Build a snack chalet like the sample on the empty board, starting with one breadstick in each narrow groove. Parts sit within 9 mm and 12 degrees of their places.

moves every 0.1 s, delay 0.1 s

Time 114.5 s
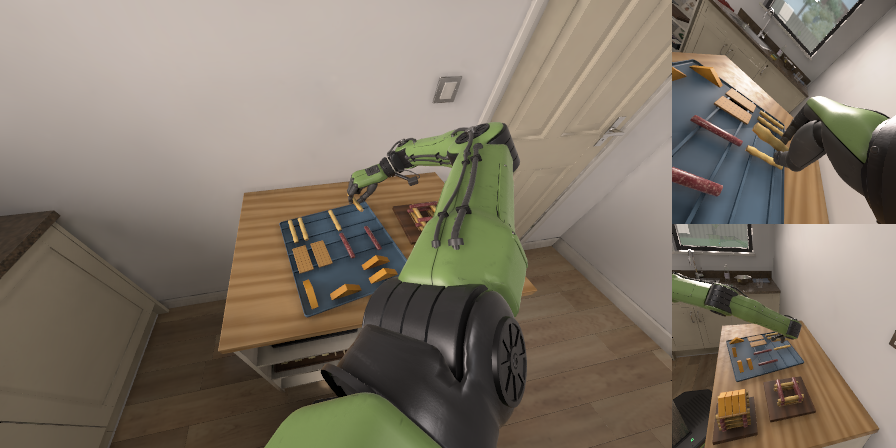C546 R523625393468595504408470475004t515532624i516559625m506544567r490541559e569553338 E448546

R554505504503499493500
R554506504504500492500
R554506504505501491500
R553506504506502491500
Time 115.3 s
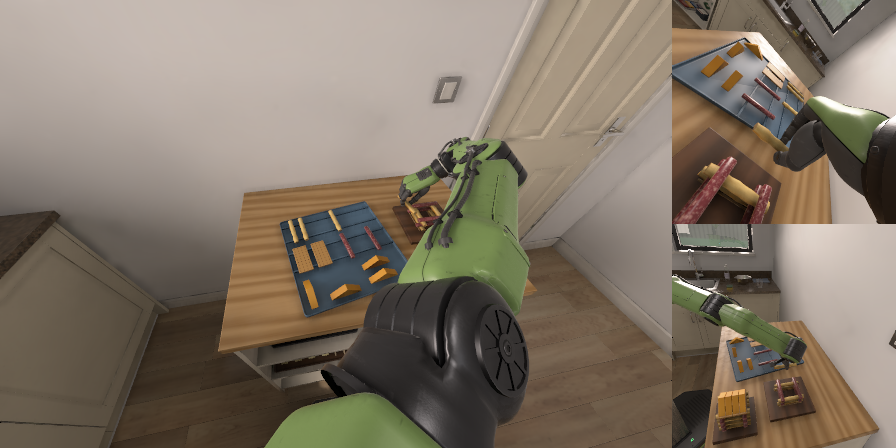C546 R568630397488598518403492475004t515532624i516559625m506544567r490541559e574560335 E448546

R526503501506503498500
R513501501504502499500
hold
hold
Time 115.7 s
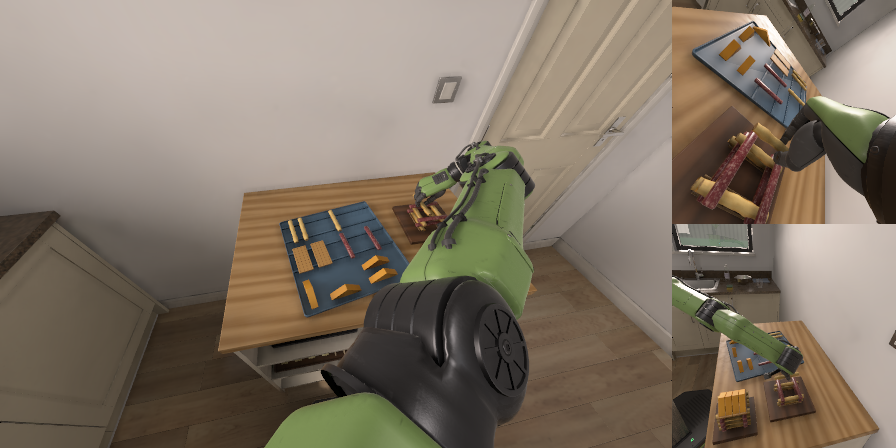C546 R580631397492596526402497479004t515532624i516559625m506544567r490541559e577563333 E448546

R499500500
hold
hold
R498506498499501499500
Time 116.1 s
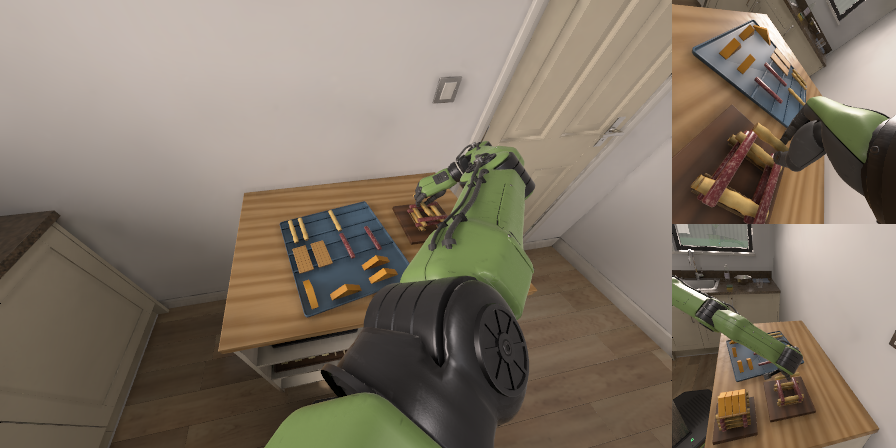C546 R580631398492596527402498480004t515532624i516559625m506544567r490541559e577563333 E448546

R497511497498501498500
R498512497499501498500
R499510499501501499500
R500508499
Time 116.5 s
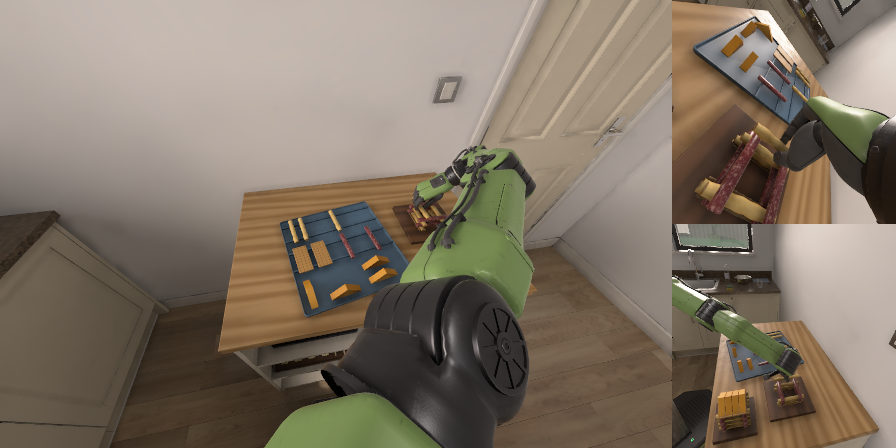C546 R579635397494597525402499481004t515532624i516559625m506544567r490541559e577563333 E448546

R499506499502500500500
R499503500501500500500
hold
R500499500
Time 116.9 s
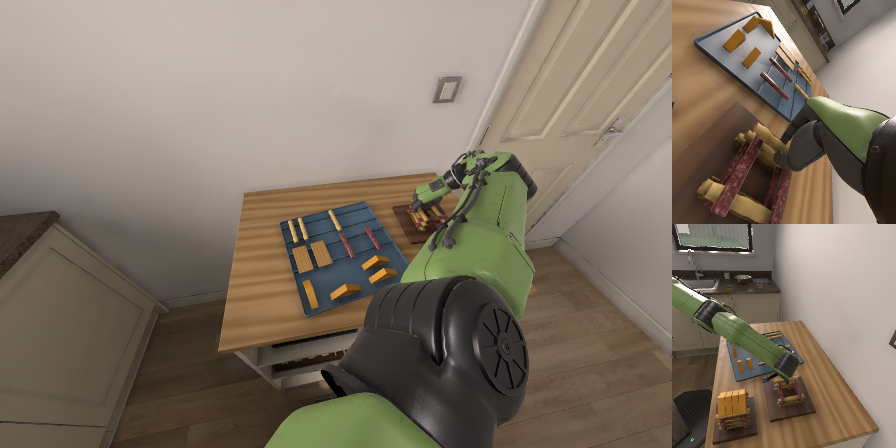C546 R579637397494596527402500481004t515532624i516559625m506544567r490541559e578564332 E448546

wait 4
R499500500
hold
hold
hold
Rt500503499i500498499
Rt500501500i500499500
Rt500498500i500501500
Rt500497500i500503500
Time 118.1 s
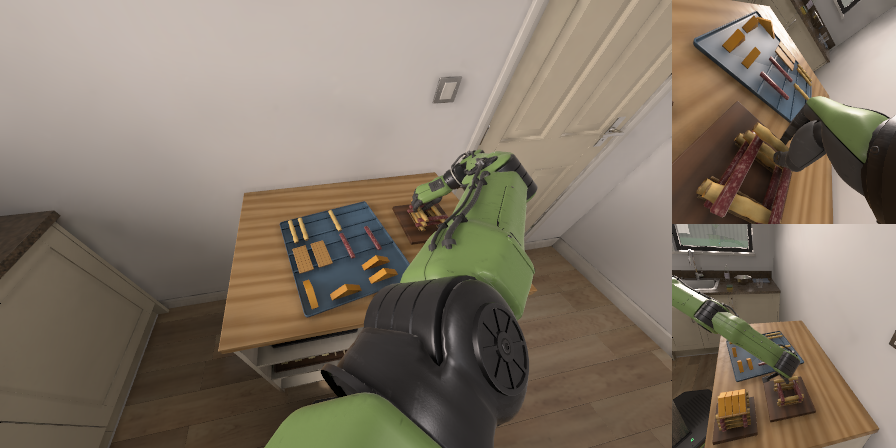C546 R579637397495596527402500481005t515532624i516559625m506544567r490541559e578564332 E448546

Rt500496500i500504500
hold
Rt500499500i499503500m500500502r500499503
Ri499502500m500501503r500499505
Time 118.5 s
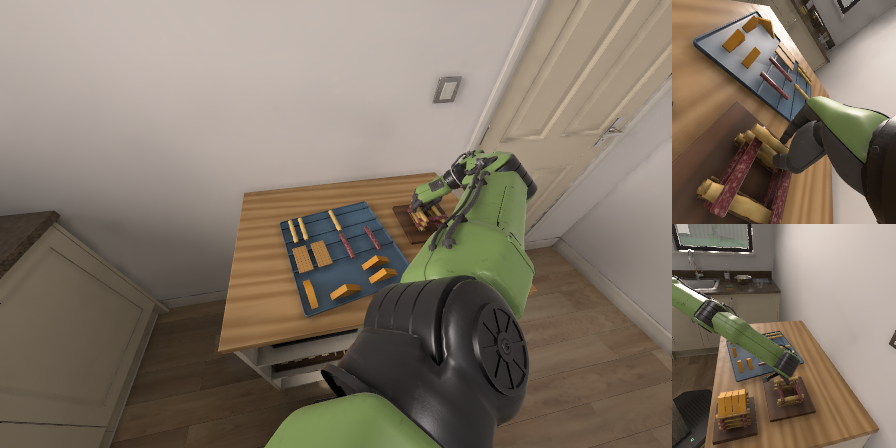C546 R579637397495596527402500481010t515528624i516563625m506544567r490541559e578564332 E448546

Rm500501504r500499505
Ri500501500m500500502
Rm500500502r500500502
Rm500500502
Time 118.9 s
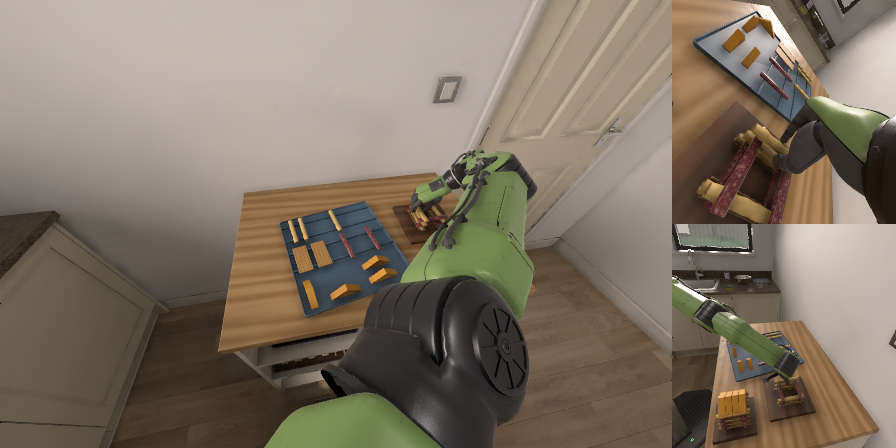C546 R579637397495596527402500481012t515528624i515566625m506544571r490540566e578564332 E448546

hold
R499495500499500500500t500499500m500500502
R497487501497500500500
R488481502495498501500m500499501
R473480501493496503500m500499501
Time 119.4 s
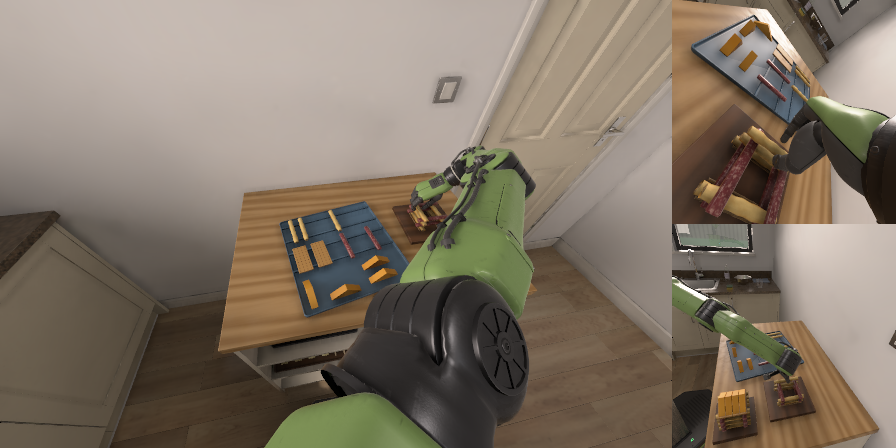C546 R578634397494597524402499481013t515527624i515566625m506544574r490540566e577563333 E448546

R460483501492495504500
R452488501492496505500i500501500
R449491501494496506500
R449493500496497507500
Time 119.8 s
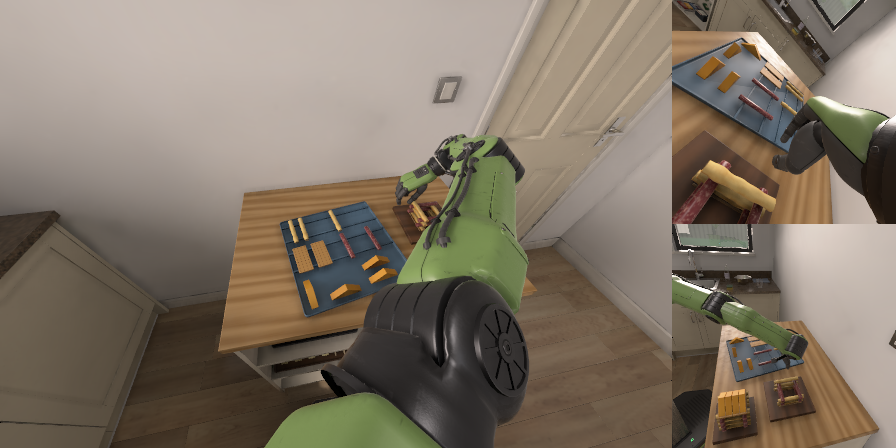C546 R561628397487598513404491475012t515527624i515566625m506543574r490540566e572558337 E448546

R449494500497497507500
R448494500498498506500
R448494500500498505500
R448494500501498503500
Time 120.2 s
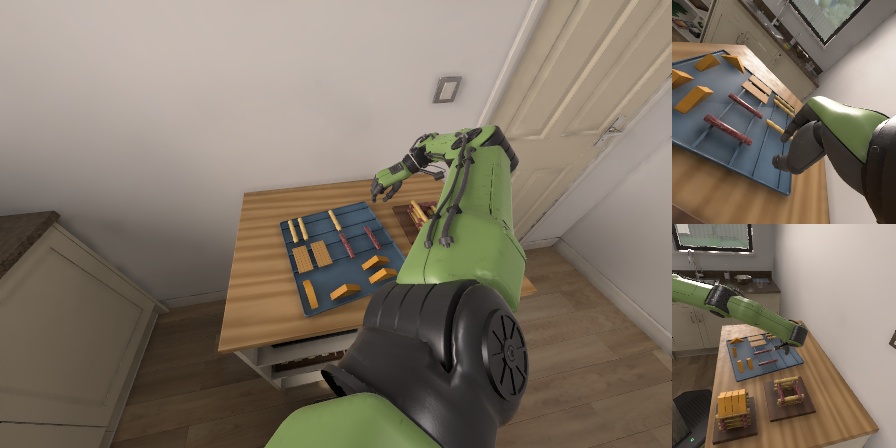C546 R539625397478597508406482472013t515527624i515567625m506543574r490540566e569554339 E448546

R448494499502498501500
R448494499504498499500
R450494499505498498500
R454494499506497496500
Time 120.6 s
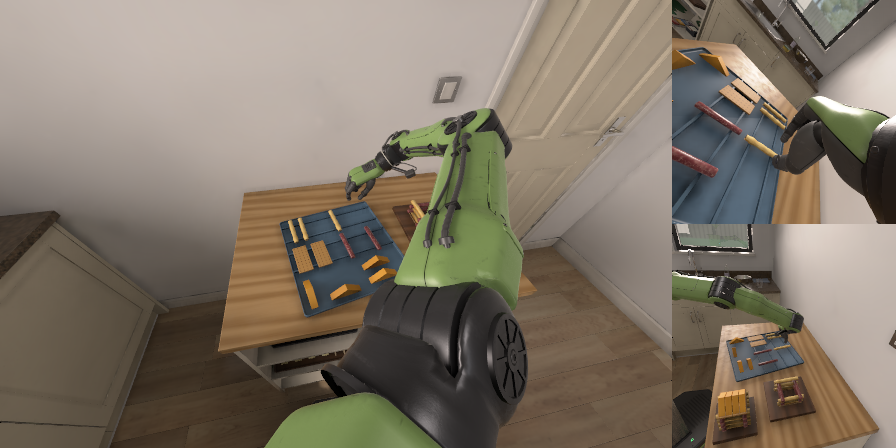C546 R518623397478597511407482468013t515527624i515567625m506543574r490540566e564548341 E448546

R462495499506497495500
R471497499506498495500
R481498499504499497500
R492499499
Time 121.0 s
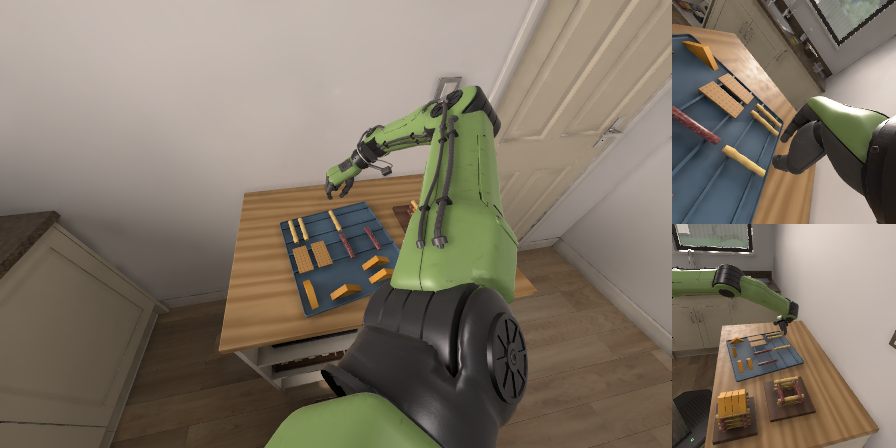C546 R504622397484597518407492464013t515527624i515567625m506543574r490540566e557541343 E448546

hold
hold
hold
hold
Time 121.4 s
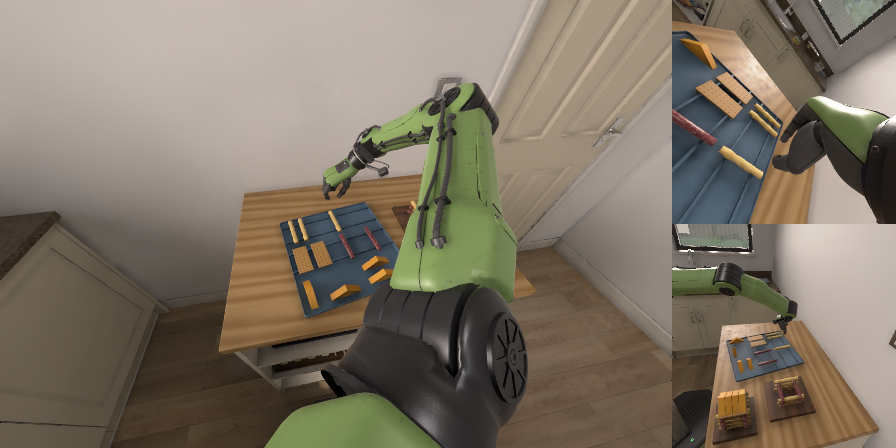C546 R502622397485597519407492464013t515527624i515567625m506543574r490540566e555540343 E448546

hold
R500504500e500506500
R500512500e500513500
R500521500e500520500
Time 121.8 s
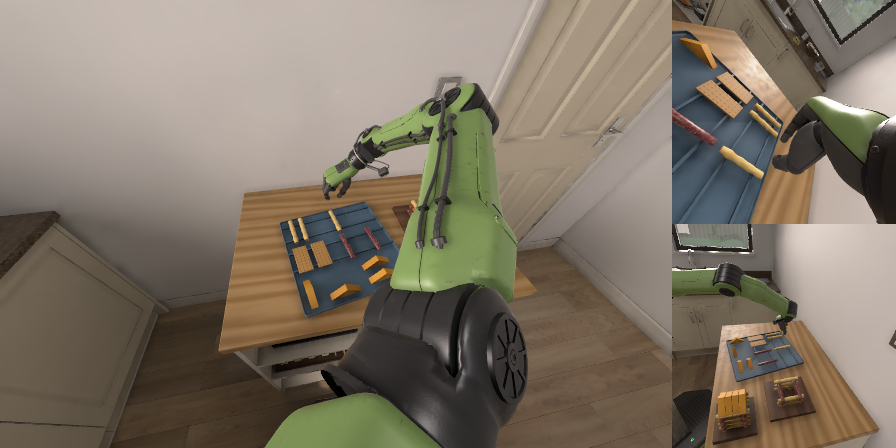C546 R502622397484597519407492464013t515527624i515567625m506543574r490540566e556539344 E448546

R499527500e500523500
R499529500e500525500
R500526501e500524500
R500524501e500523500
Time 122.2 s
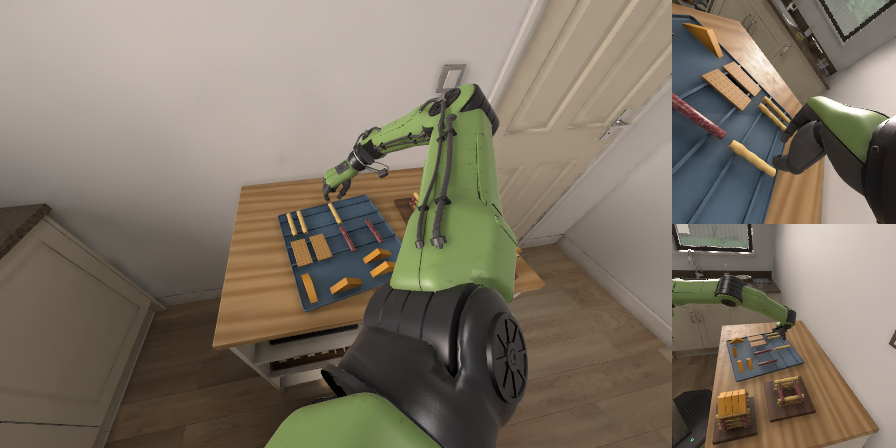C546 R502623397485597520407493464013t515527624i515567625m506543574r490540566e556539343 E448546

R499522501e500523500
R499518501e499521500
R499510501e499514500
hold
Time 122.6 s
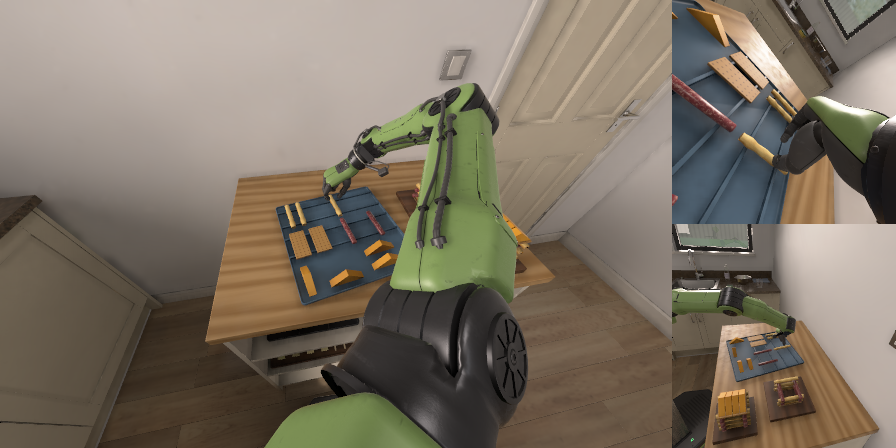C546 R502622397484597519407492464013t515527624i515567625m506543574r490540566e556539343 E448546

R500499499
hold
hold
R500506499502500500500
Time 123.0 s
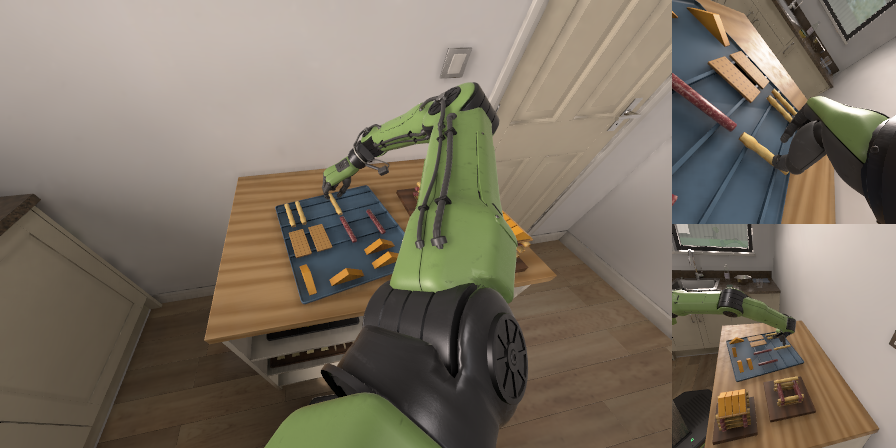C546 R502621397484597519407492464013t515527624i515567625m506543574r490540566e555540344 E448546

R500512499504500501500
R500515498506501501500
R500513499505501501500
R500511499504501500500
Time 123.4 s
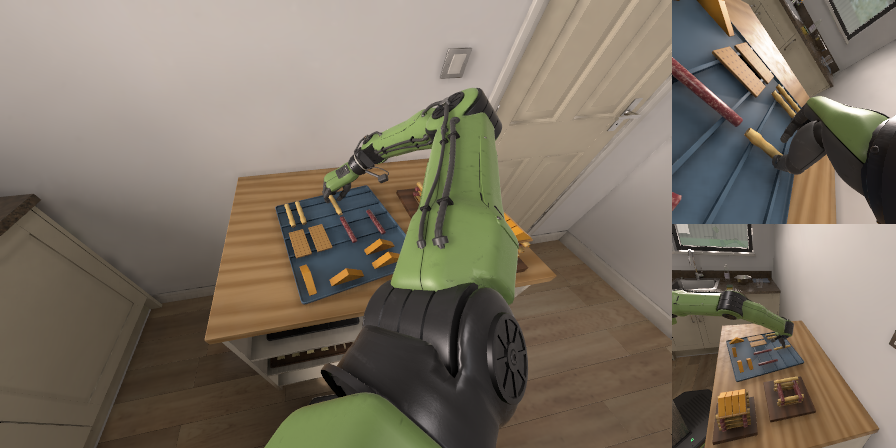C546 R502626397483595525407493464013t515527624i515567625m506543574r490540566e557542343 E448546

R500509500504500500500
R499507499503500500500
R500505499502501500500
hold
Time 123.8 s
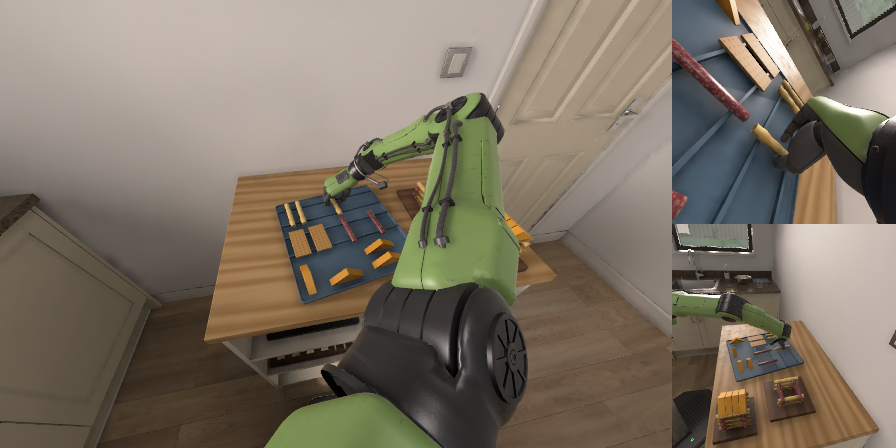C546 R502629397483594529407495464013t515527624i515567625m506543574r490540566e559543343 E448546

R500501499501500500500
hold
hold
Rt500503500i500496500
Rt500504500i500495500
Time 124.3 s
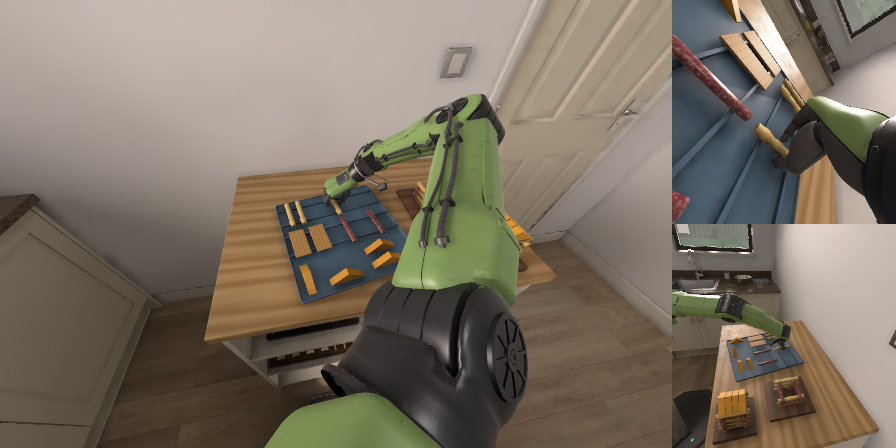C546 R502630397483594530407495465013t515527624i515567625m506543574r490540566e559543343 E448546

Rt500504500i500495500
Rt500504500i500494500
Rt500503500
Rt500499500i500498499
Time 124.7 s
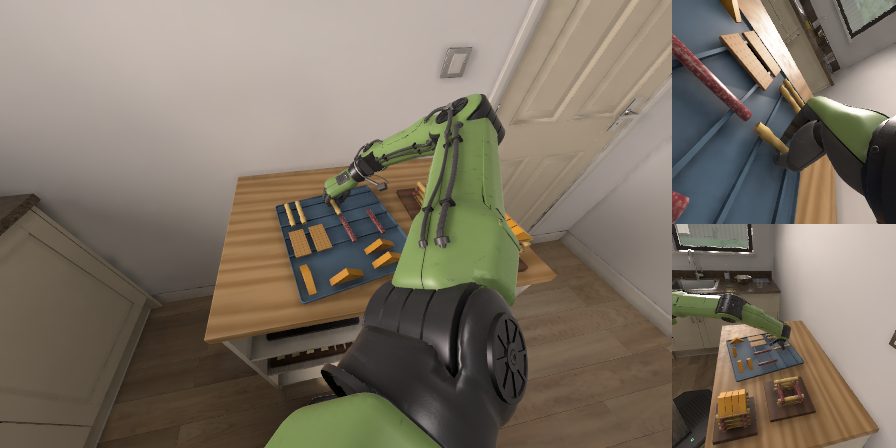C546 R502630397483594530407495465006t515531624i515561626m506543574r490540566e559543343 E448546

Rt500503499i501495498m500500499r500500499
Rt500506498i501494498m500500497r500500497
Ri501496499
Rm500500497r500500497
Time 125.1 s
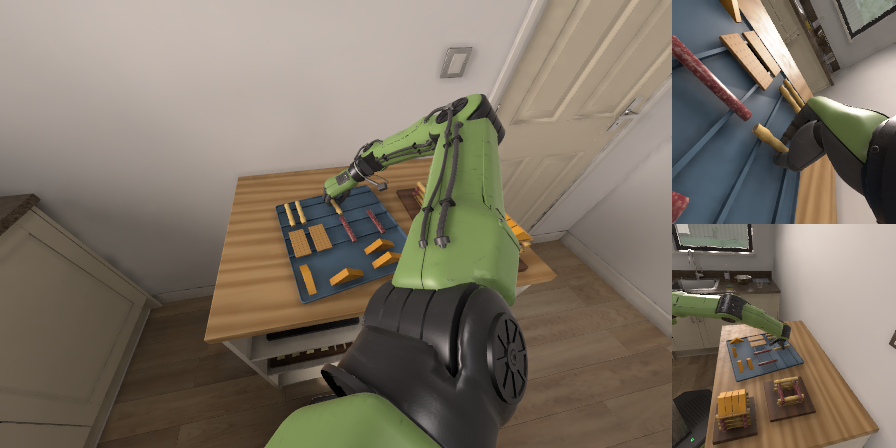C546 R502630397483594530407495465004t515531624i516558625m506544573r490540565e559543343 E448546

Rt501505499m500500497r500500497
Ri500495499m500500497
Rm500500497r500501498
R500498500
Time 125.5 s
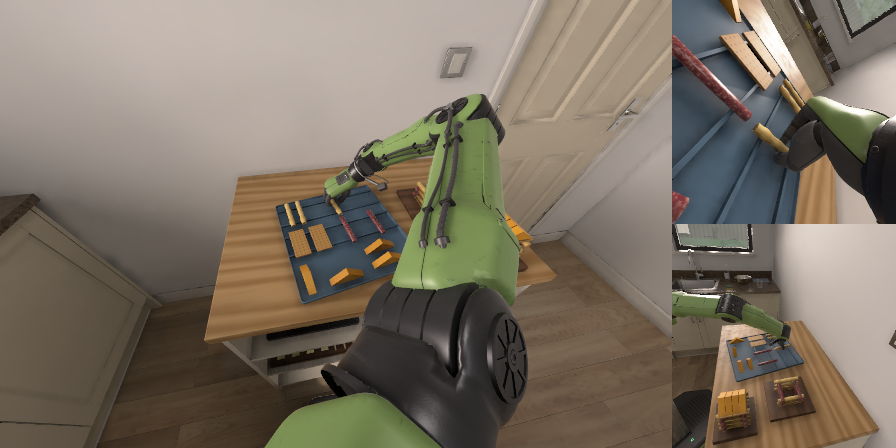C546 R502630397483594530407495465004t515532624i516559625m507544569r490540561e559543343 E448546

R499490502498499500500
R498480505496499500500
R496468509494498501500
R496457510493498501500
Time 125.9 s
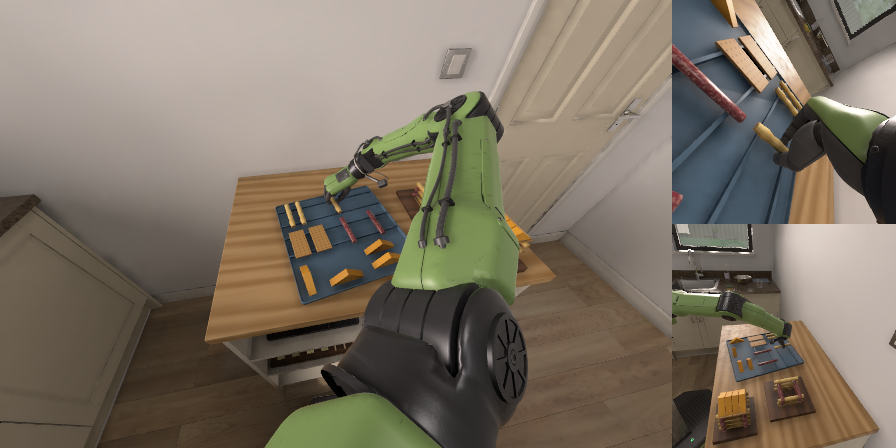C546 R502627398483595527407494464004t515532624i516559626m507544568r490541560e558542343 E448546

R497449512494499501500
R498446512496501500500
R498446514498502501500
R499447516501504503500
